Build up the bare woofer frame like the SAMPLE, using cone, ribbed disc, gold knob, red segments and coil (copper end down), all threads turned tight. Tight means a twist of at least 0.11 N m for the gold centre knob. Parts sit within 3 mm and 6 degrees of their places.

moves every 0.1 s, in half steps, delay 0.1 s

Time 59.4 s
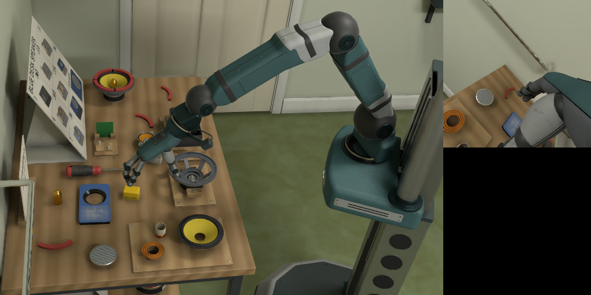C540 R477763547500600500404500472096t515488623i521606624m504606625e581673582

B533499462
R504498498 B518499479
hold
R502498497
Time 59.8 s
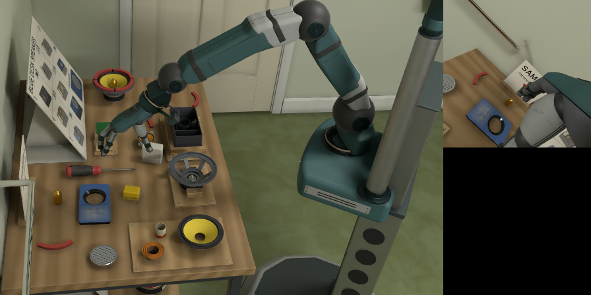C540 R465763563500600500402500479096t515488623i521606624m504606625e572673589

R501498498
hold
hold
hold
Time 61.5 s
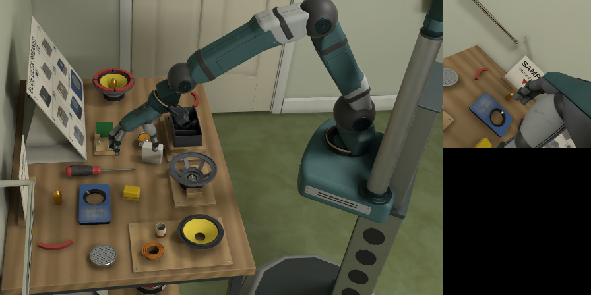C540 R473765567500600500402500481081t515498624i524591626m506596625e575671591

R588522570500510500500t500512500i500488500m500488500
R589522571501512498500t500512500i500488500m500488500
R590522569501512498500t500511500i500495500m500488500
R587522567501512498500t500504500i500495500m500495500
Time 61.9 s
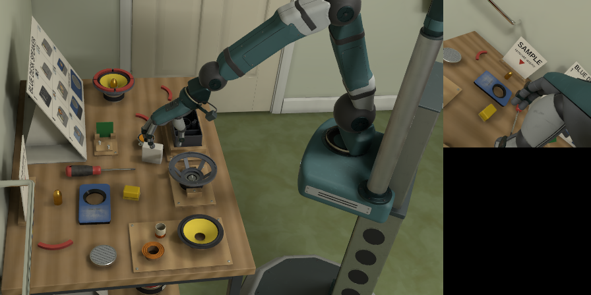C540 R492770581499600499401499489054t515512625i524579625m506582625e589665596

R572518558501512498500t500502500m500495500
R551514545501510498500t500503500
R528508526t500501500
R509504512t500509499i500495499m500495499
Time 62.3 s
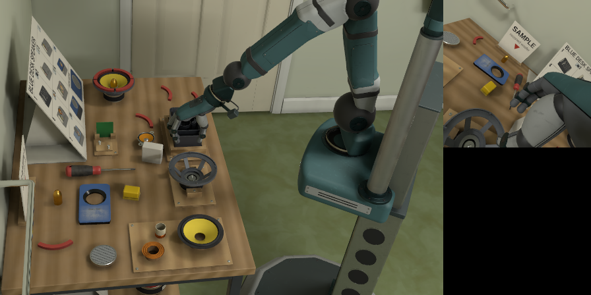C540 R505773592499600500400499497044t515516625i524575626m506576625e599661599

R501500506t500503500i500498500m500498500
Rt500501500i500501500m501500500
R494500501m500502500
R474506495m500502500
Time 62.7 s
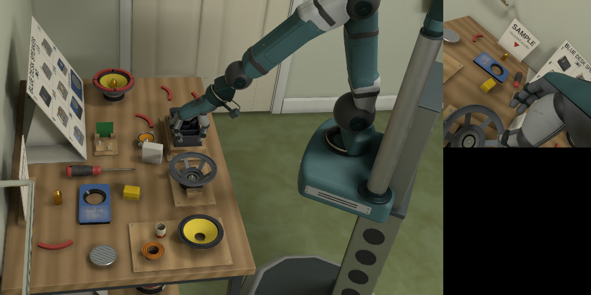C540 R506773592500600500400500497039t515520624i524574625m506574625e600661599

R450514487500498500500
R425524480500496500500
R408528475500496500500
R400530473500496500500
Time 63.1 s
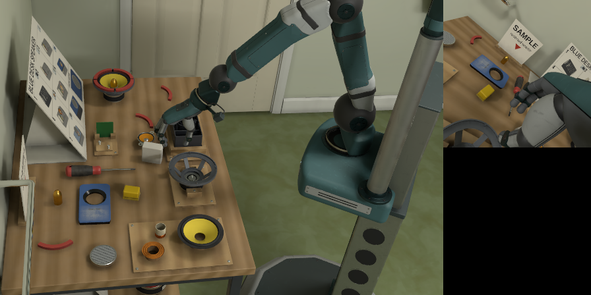C540 R493777589500600500400500495041t515519624i524575625m506575625e590664598

R399530470500494500500
R398528472
R400528473499496502500
R398530472
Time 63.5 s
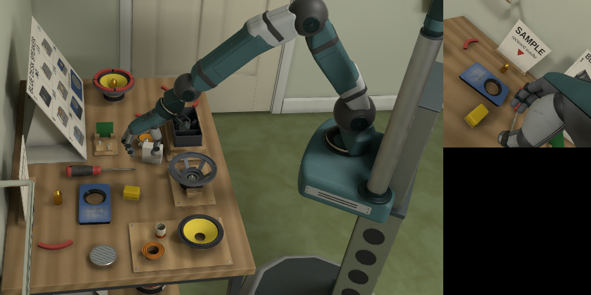C540 R472783584501600500400501492042t515519624i524575625m506575625e571674596

R398530472500496503500
R400530473
R400528473499498502500
R398528472499498502500
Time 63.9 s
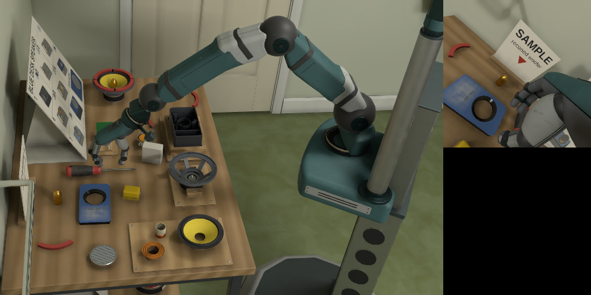C540 R447790577502600500401502489042t515519624i524575625m506575625e550692592

R396530471
R401530472500498503500
R404528474500496503500
R419522478
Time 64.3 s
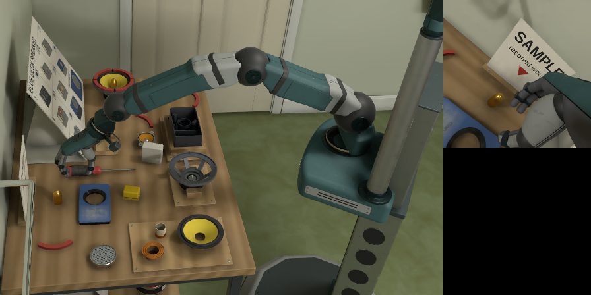C540 R429796572502600500401502488042t515519624i524575625m506575625e540710590

R439516484
R468508493
R490504497
hold
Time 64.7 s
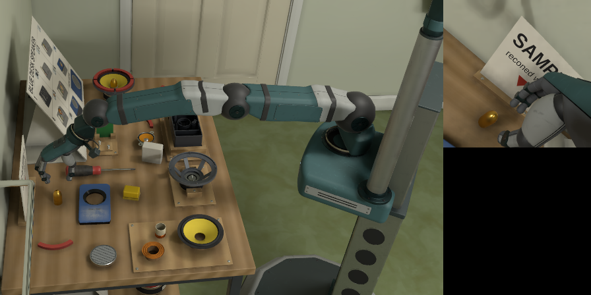C540 R418799569501600500401501487042t515519624i524575625m506575625e533736588

hold
R499504492508488503500
R501508483514478505500
R501512478518472506500
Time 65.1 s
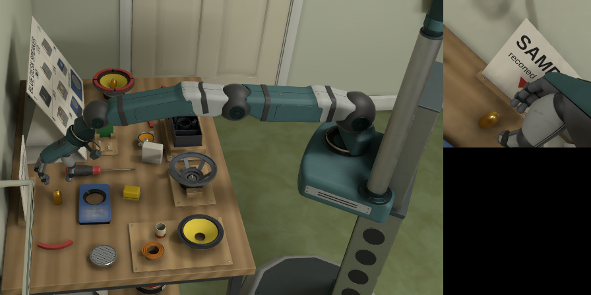C540 R418799568499600504402500481042t515519624i524575625m506575625e533737588

R503516477520470507500
R502532481516476505500
R501546488510486503500
R499552494504494501500
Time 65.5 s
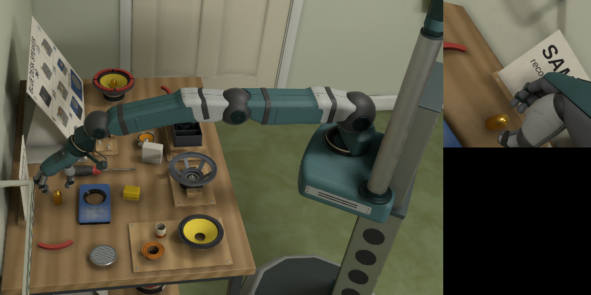C540 R418805564494599515407500463042t515519624i524575625m506575625e533739585

R500542497
R501524498
R501508498
hold
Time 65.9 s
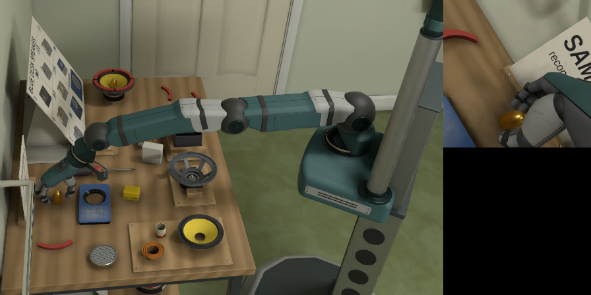C540 R418812564493598516408500462042t515519624i524575625m506575625e533746585

hold
R499500502t500506500i500494500m500494500
Rt500512500i500488500m500488500
Rt500512500i500488500m500488500
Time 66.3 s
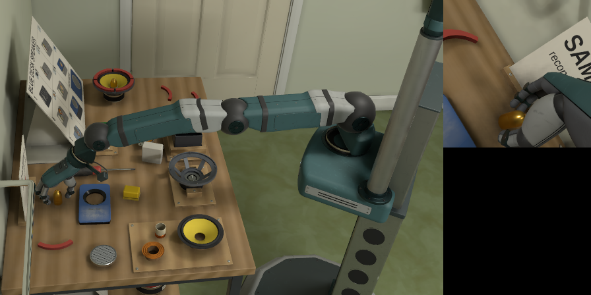C540 R418812564493598516408500462036t515521624i524572625m506573625e533746585

Rt500501500i500499500m500499500
Rt500507498i500497499m500497499
Rt501513496i499494498m500494498
Rt502518495i499490498m500491497
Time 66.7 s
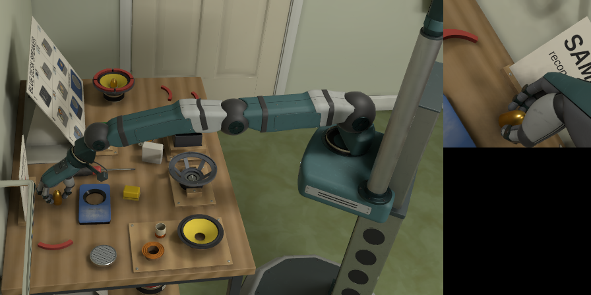C540 R418812564493598516408500462020t515530624i524565625m506565625e533747585

Rt502516495m500492497
R500496500i499491497
R500478500
R502458501i498491497
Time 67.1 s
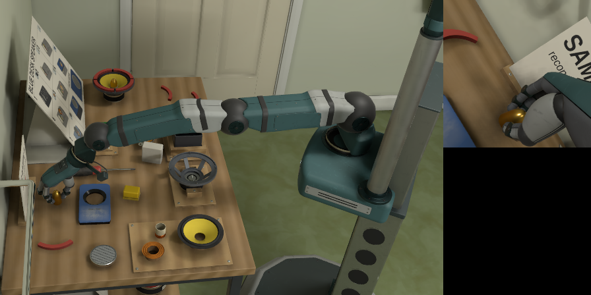C540 R418812564493598516408500462016t515532623i524563625m507563625e533747585

R502440501
R506434502
R524446508t501512496i499493498m499494498
R544464519t501511497m500495498
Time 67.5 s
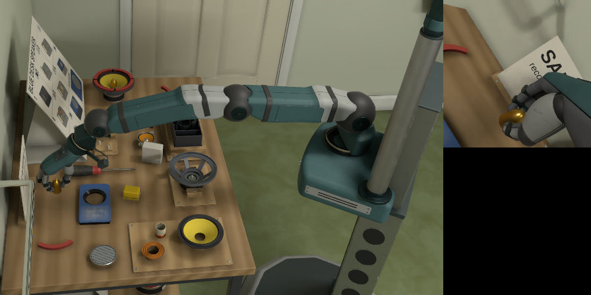C540 R419800564493598516408499462015t515533623i524563625m506563625e534735585

R556474525500502500500t501510498i499494499
R568484530
R580490534500504497500t501512496i499493498
R584492539500504497500t501514496i499492498m499494498
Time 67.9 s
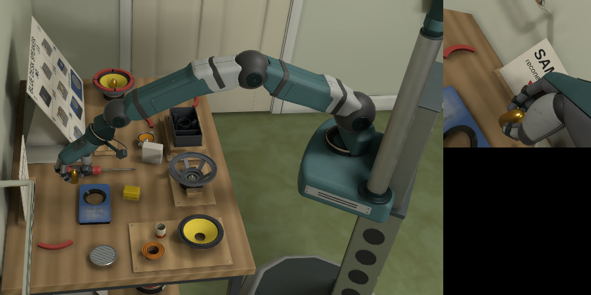C540 R432795570492598516407499463016t515532624i524563625m507563625e540710587

R584494539500504497500t501516494i498491497m499493497
R582496538500504497500
R582494538500504497500
R584494539501504498500t502515495
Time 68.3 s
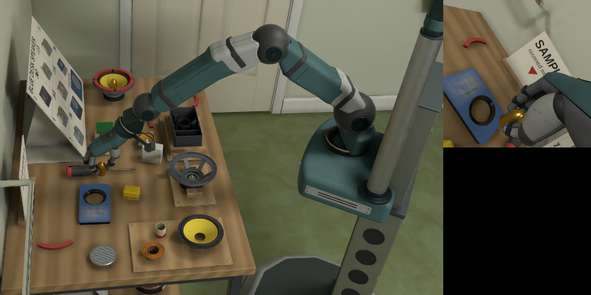C540 R450793578493598516406499466015t515533624i524563625m506563624e550693591

R584494539501506498500
R583494536500506497500
R582494538500506497500
R582494538501506498500
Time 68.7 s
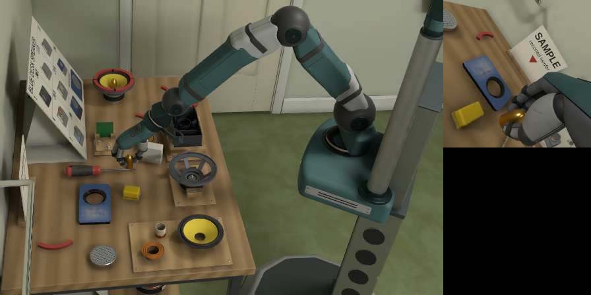C540 R468792585494598516405499470015t515533624i523563625m506562624e561681594

R582494538501506498500
R582494538500506497500
R578494537500508497500
R567496531501506498500
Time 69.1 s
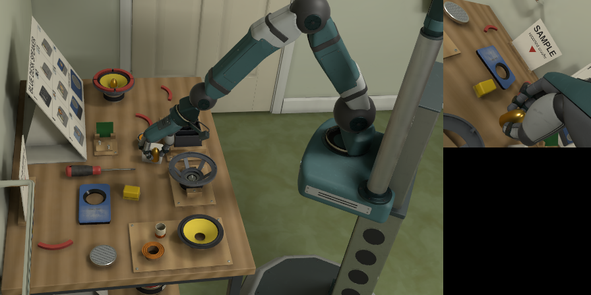C540 R485790593494598517403499474015t515533624i523563625m506562624e572673597

R553496526501504498500
R528498516
hold
R499500502
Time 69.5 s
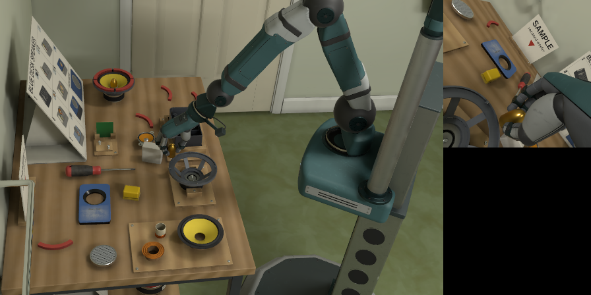C540 R495790597495598517403499477015t515533624i523563625m506562624e579669599

hold
hold
R500500500
B495500499
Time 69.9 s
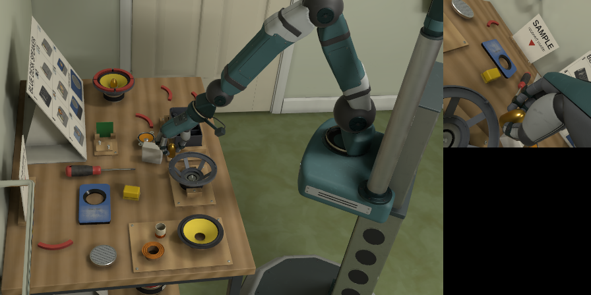C540 R494790597496598517403500477015t515533624i523563625m506562624e579669599

B482500499
B468500496
B461501490
B464501488
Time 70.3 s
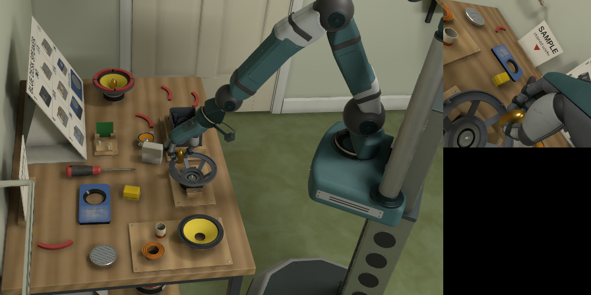C540 R503790591495598517403500475015t515533624i523563625m506562624e586669595

B478501490
hold
hold
hold
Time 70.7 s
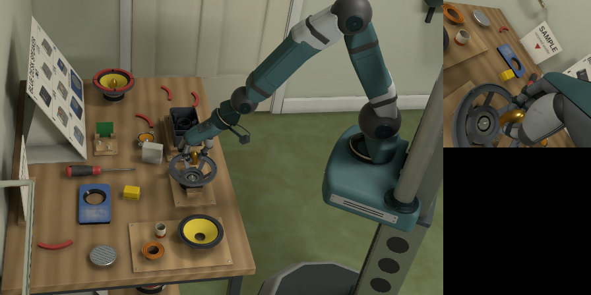C540 R510790592496598517403500477015t515533624i523563625m506562624e595669593

hold
Rt501515495m501494498
hold
hold
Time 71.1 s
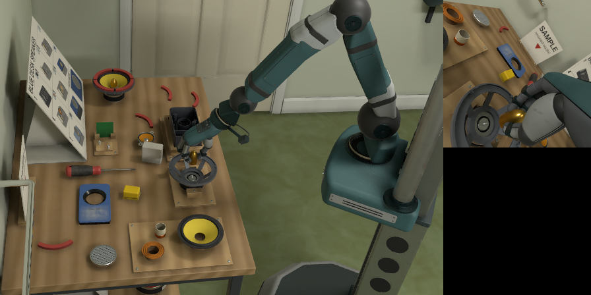C540 R510790591496598517403500477015t515533624i523563625m506563625e595669593

hold
Rt500510497i499493498m500496499
hold
R501506498 B500500500
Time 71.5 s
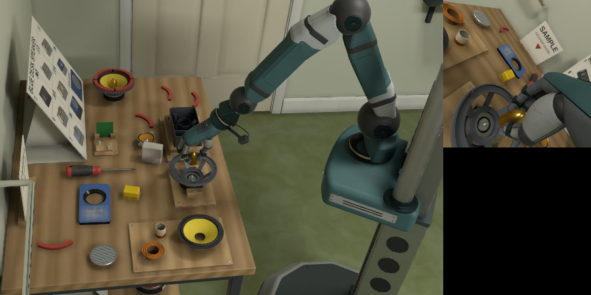C540 R510790591496598517403500477016t514532624i524563625m507563625e595669593

R502520497497502500500t501510497i499494498
R504528495
R504530495497502500500
R502522497
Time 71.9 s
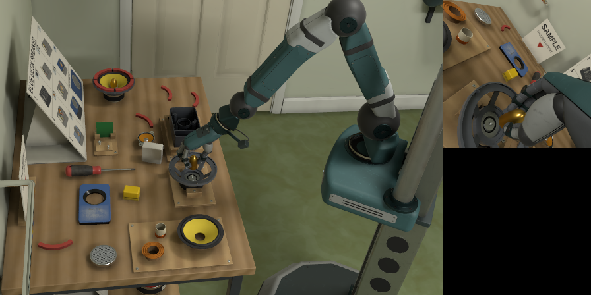C540 R511794590496599516403499478016t514532624i524563625m507563625e592670593

hold
hold
hold
R500504500496506502500
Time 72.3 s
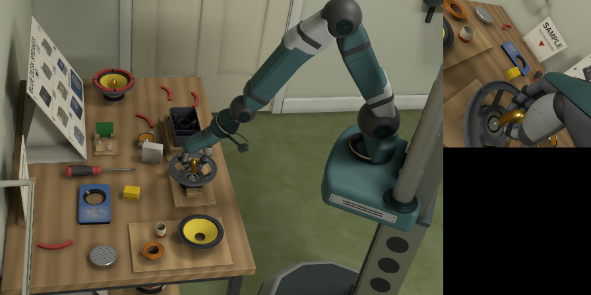C540 R511796590496599515402499478016t514532624i524563625m507563625e590671593

R500510500492512504500
R502520501493510502500
R502526501t502510497
R500524500
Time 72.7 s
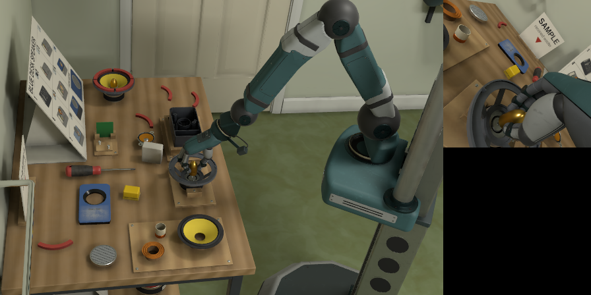C540 R511799590495599511401497484016t514532624i524563625m507563625e588672593

R500518500
hold
Rt503512497i499493498m499494498
Rt503514496i498492497m499493497
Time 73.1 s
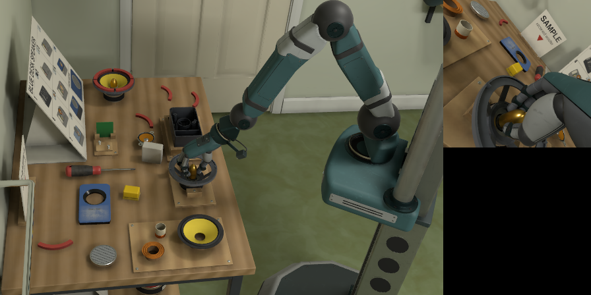C540 R511802590495599511401496484016t515532624i524563625m506563625e586674593

Rt503515495i498491497
R501504498t502512497i499493498m500495498
Rt501504499i500498500m500498500
Rt500499500i500501500m500501500
Rt500497500i500503500m500503500
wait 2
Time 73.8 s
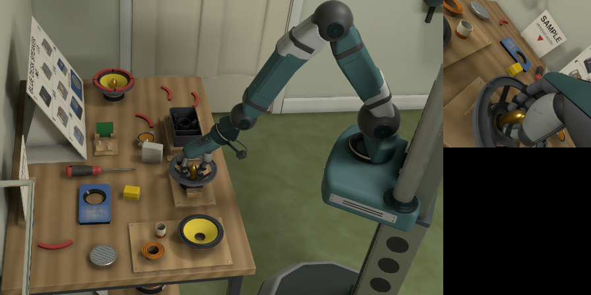C540 R511802590495599511401497484019t514531624i524564625m506564625e585674593

R500498500499504502500i500499500
R499490504485518509500i500499500
R500484510475532516500
R502488530480530513500t501499500i500501500
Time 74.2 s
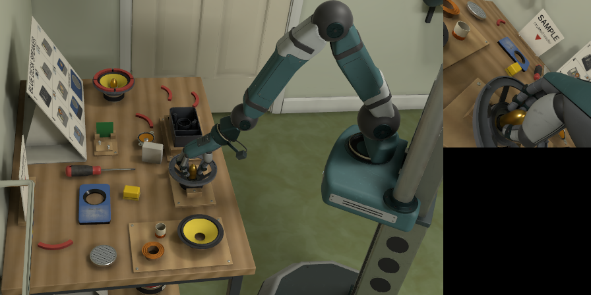C540 R511802590493599507401494490021t514530624i524565625m506566625e586674593

R503496542494518505500
R492500527
R480500500500500500500
R483500477500494500500t500499500m501500500
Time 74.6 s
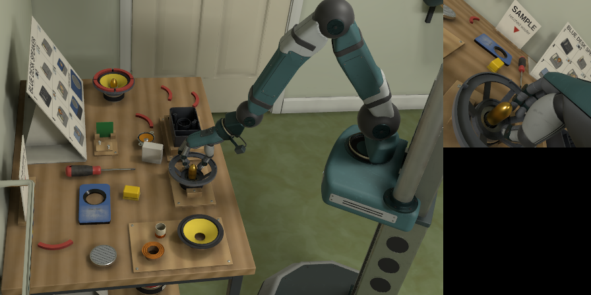C540 R510800596488599500401488506022t515529624i524566625m506566625e586674595

R493500467500492500500
R496500462500490500500
R494500458500490500500t507502501
R503502467500492500500t509506500
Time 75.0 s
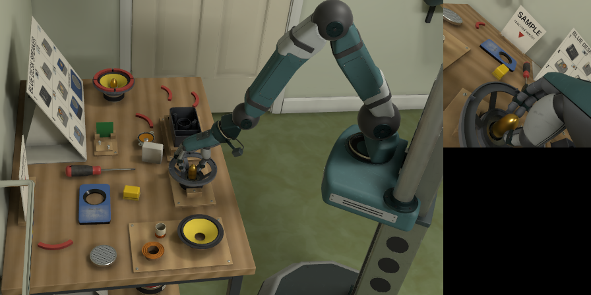C540 R508800590488599500401488501029t509522624i524566625m507566625e585674593

R516500479t507508500
R529500495t502504499
R531500509500502500500t499500500
R517500523500506500500t498499500
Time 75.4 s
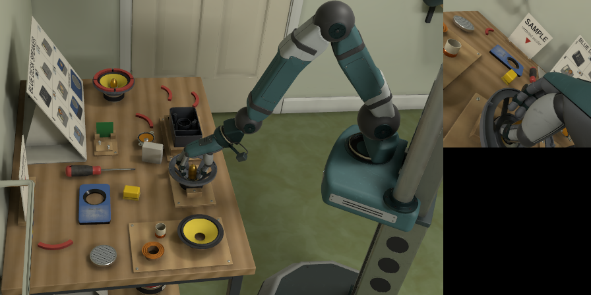C540 R511800585488599499401488497023t518528624i524566625m507566625e587673592

R508500536500508500500
R507502543500510500500
R510502543498510499500m498492498
R500502536500508497500m499493498
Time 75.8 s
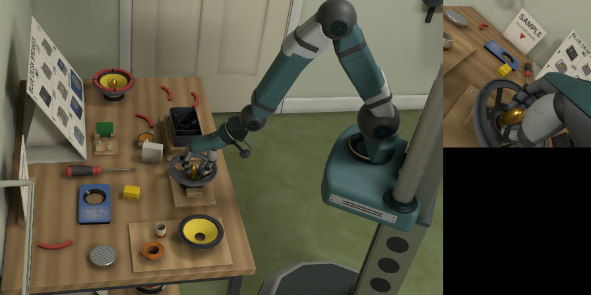C540 R513800591487599500401487502028t516528624i525571626m507571626e588673594

R485502526501504498500i497490499m500498500
R474502508i498490499m500501500
R470500492500498500500i499496499
R481498478500494500500i500501500
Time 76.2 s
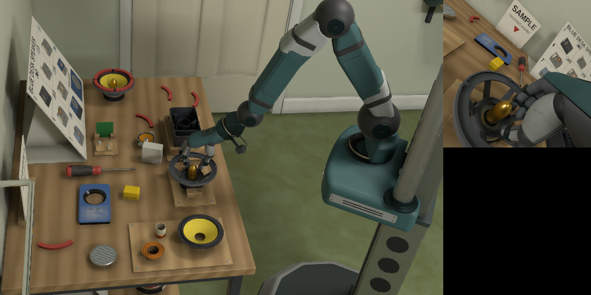C540 R510801596488599500401488505023t516528624i523565625m506565625e586674596

R493498467500492500500
R496500459500492500500
R494500458499492502500
R503500467499494502500t507506499
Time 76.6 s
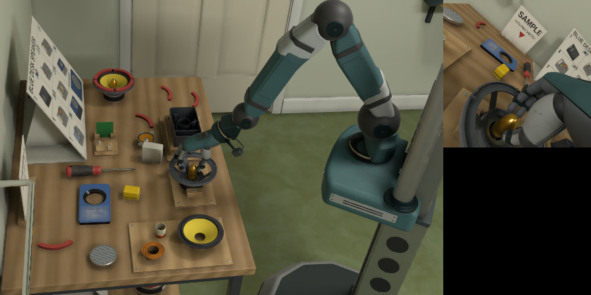C540 R508800589488599500401488500029t511522625i523566625m506566625e585674592

R516500479500496500500t505508499
R529500495t501503500
R530500510500502500500t499500500
R519500525500506500500
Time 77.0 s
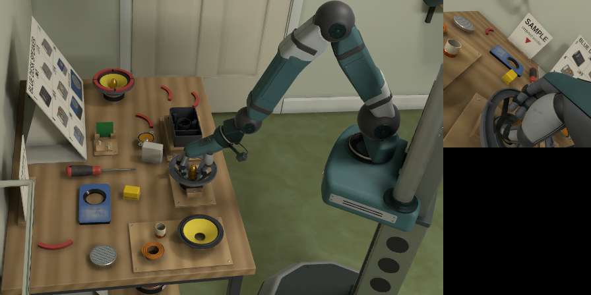C540 R511800585488599499401488497023t517529624i523566625m506566625e587673592

R509502535500508500500t499499500m500498500
R508502542500510500500m500494499
R509502545500510500500m499491498
R499502537501508498500m500492498
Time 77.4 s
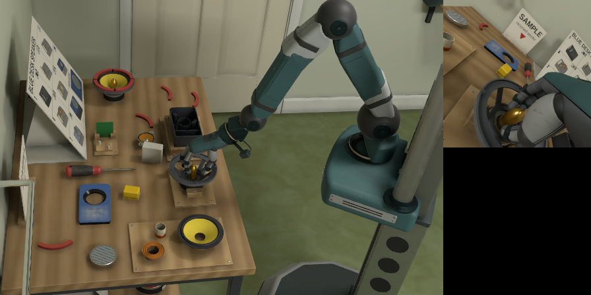C540 R513800591487599500401487502029t515527624i525571626m507571627e588673594

R485502526i498490498m500498499
R474500508i499491498m500501500
R472500491500498500500i500497499
R481500475500496500500i500501500
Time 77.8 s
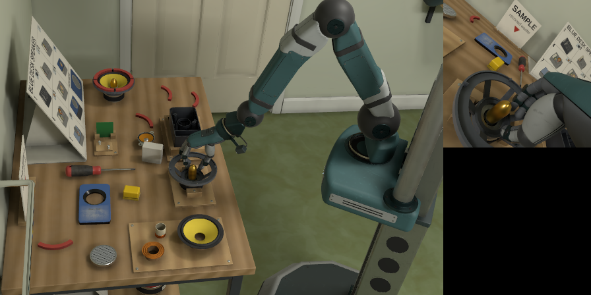C540 R510800596488599501401488505023t515527624i523565625m506565625e586674596

R493500467500492500500i500502501
R495500461500492500500m500501500
R494500462500492500500t506503500
R505500491499498502500t507507500
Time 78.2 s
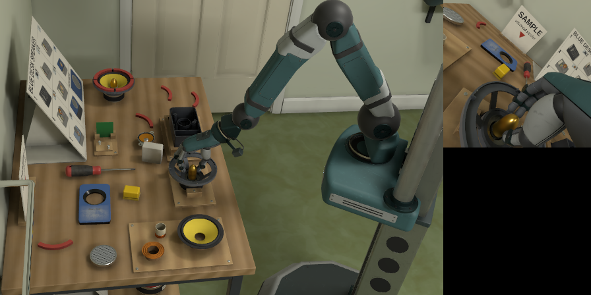C540 R508800590488599500401488500029t510522625i524566625m506566625e585674593

R518500519499504502500t506508499
R517500521t503507499
R507500508500502500500t501504499
Rt498499500
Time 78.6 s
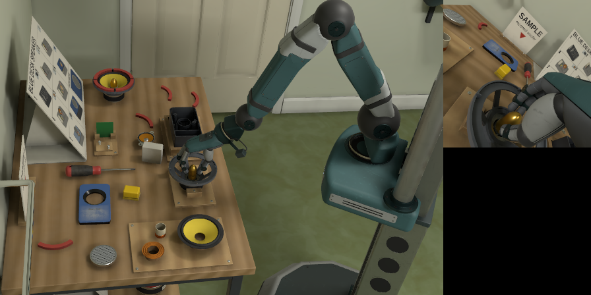C540 R510800590488599500401488501023t517529624i524566626m506566625e586674593

hold
hold
hold
R503500525500506500500
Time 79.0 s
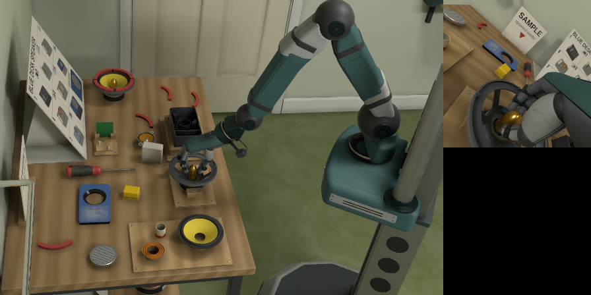C540 R510800590488599500401488501023t516528624i524566626m506566625e586674594

R504500544500510500500
R492500527
R480500500500498500500
R483500477500494500500
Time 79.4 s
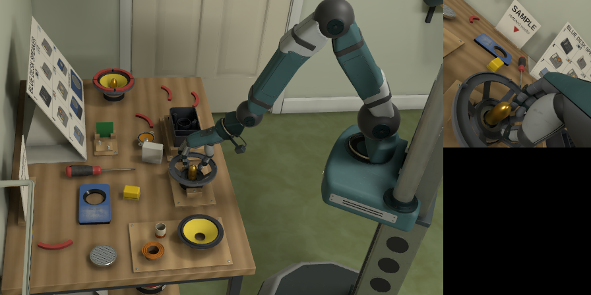C540 R510800596488599500401488506023t516528624i524566626m506566625e586674596

R493500467500492500500
R496500462500492500500
R493500460500492500500
R503500467500492500500t507506500
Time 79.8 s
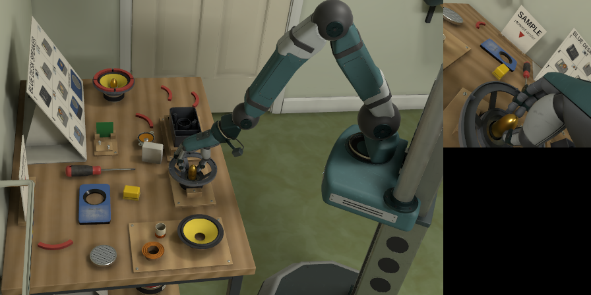C540 R508800590488599500401488500029t510522624i524566626m506566625e585674593

R517500478t506508500
R529500495
R528500509499502502500t500501500
R517500523500506500500t498499500
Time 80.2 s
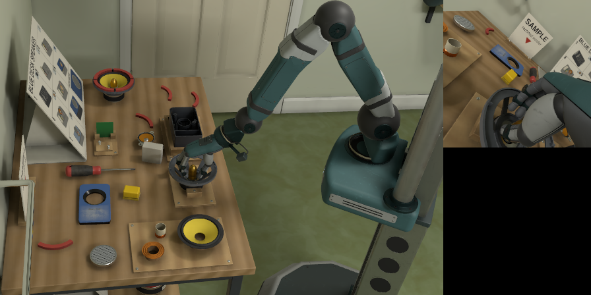C540 R511800585488599500401488497023t517528625i524566626m506566625e587673592

R509502535500508500500
R510502543500510500500m499494499
R510502543500510497500m499491499
R498502536500508497500m500492499
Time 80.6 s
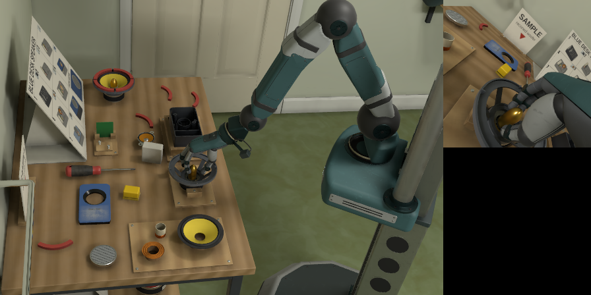C540 R513800591487599500401487502028t515528625i525571626m507571626e588673594

R485502526i498490498m500498500
R474502508i499492498m500501500
R470500492500498500500i500497499m500503500
R481498478500494500500i500501500m500502500
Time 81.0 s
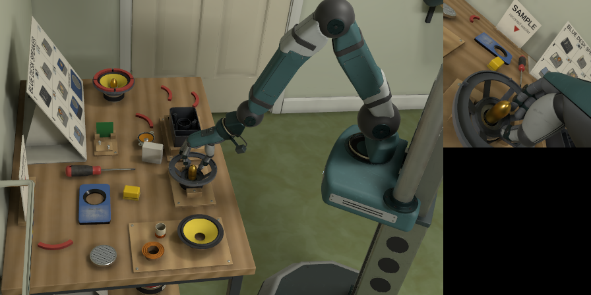C540 R510801596488599500401488505022t515528625i523565625m506564625e586674596

R493498467500492500500
R495500461499492502500
R493500460499492502500t505502500
R503500467500492500500t508506499
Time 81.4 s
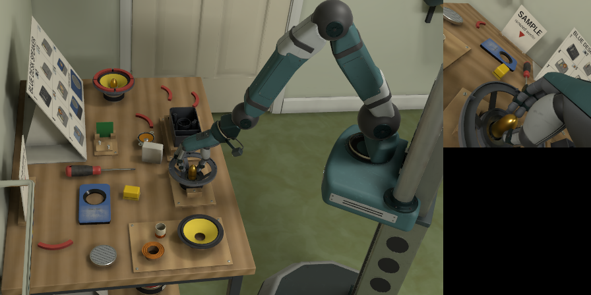C540 R508800590488599500401488501029t509522625i523566625m506566625e585674593

R517500478t507509499
R529500495t503505499
R530500510499502502500t499501500
R517500523500506500500t498499500
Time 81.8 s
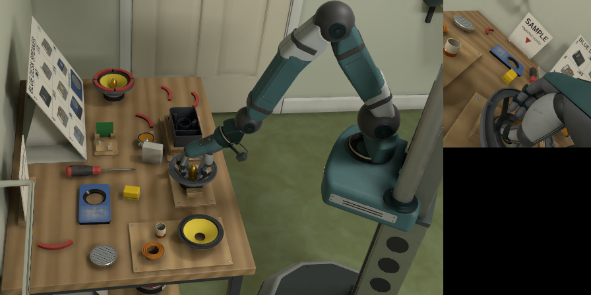C540 R511800585488599500401488497023t517528624i523566625m506566625e587673592

R509502535500508500500
R508502542500510500500m499494498
R510502543501510498500m499492497
R499502537501508498500m500493498
